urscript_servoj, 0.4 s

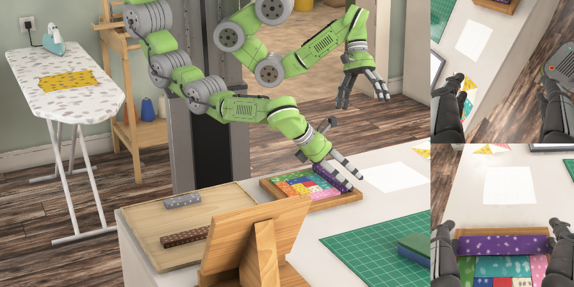R joints -27 34 29 37 71 -106 54, 563 218 46, -10 63 -77, 99 16 0, 126, tips 18 -86 139, 18 86 140, -18 87 139, -18 -86 139. L joints 65 -57 91 94 102 -160 57, 302 399 130, 47 -9 -88, -74 -59 -33, 126, tips 18 74 147, 18 -74 147, -18 -74 147, -18 74 147. Torso joints 716. Base. Camera 2163 -430 857, -90 18 -39, 22 97 -6
servoj([-0.4665, 0.5970, 0.5072, 0.6543, 1.2395, -1.8416, 0.9358]) # right
rq_move(0) # right
set_thumb([0.018, -0.086, 0.139]) # right
set_index([0.018, 0.086, 0.140]) # right
set_middle([-0.018, 0.087, 0.139]) # right
set_ring([-0.018, -0.086, 0.139]) # right
servoj([1.1401, -0.9976, 1.5927, 1.6414, 1.7736, -2.7874, 0.9949]) # left
rq_move(0) # left
set_thumb([0.018, 0.074, 0.147]) # left
set_index([0.018, -0.074, 0.147]) # left
set_middle([-0.018, -0.074, 0.147]) # left
set_ring([-0.018, 0.074, 0.147]) # left
set_torso([0.716])
set_base([0.000, 0.000, 0.0000])

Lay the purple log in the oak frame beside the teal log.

servoj([-0.4646, 0.5410, 0.5294, 0.7041, 1.2258, -1.8223, 0.9123]) # right
set_index([0.018, 0.086, 0.139]) # right
set_middle([-0.018, 0.075, 0.144]) # right
set_ring([-0.018, -0.076, 0.144]) # right
set_base([0.000, 0.000, 0.0002])
